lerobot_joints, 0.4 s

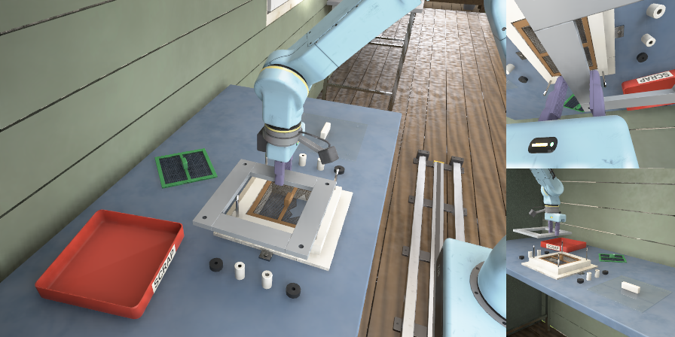R joints 13 25 16 113 -23 51 -5, 510 -6 152, -1 0 -100, 0 100 0, 35. Torso joints 488. Base. Camera 337 546 585, 31 -75 -58, -92 -38 0
{"j1.pos": 13.4, "j2.pos": 25.0, "j3.pos": 16.3, "j4.pos": 112.6, "j5.pos": -23.5, "j6.pos": 51.4, "j7.pos": -4.7, "grip.pos": 49, "t1.pos": 488.3, "forward.pos": 0.0, "left.pos": 0.0, "turn_left.pos": 0.0}

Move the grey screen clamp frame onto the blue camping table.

{"j1.pos": -0.5, "j2.pos": 27.0, "j3.pos": 18.4, "j4.pos": 109.6, "j5.pos": -25.2, "j6.pos": 53.0, "j7.pos": 11.0, "grip.pos": 0, "t1.pos": 488.9, "forward.pos": 0.0, "left.pos": -0.1, "turn_left.pos": 0.0}
